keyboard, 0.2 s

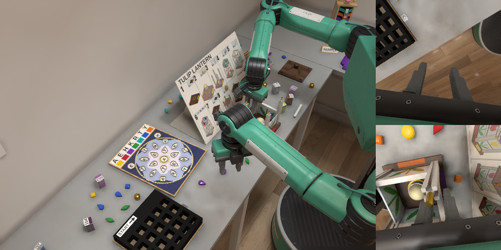R 248 1076 1106, 0 100 0, -79 0 62, 17. L 121 915 679, 1 100 -1, 97 -1 23, 40. Base. Camera 1176, -1 73 68, 100 1 0

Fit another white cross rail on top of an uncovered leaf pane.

R> z5
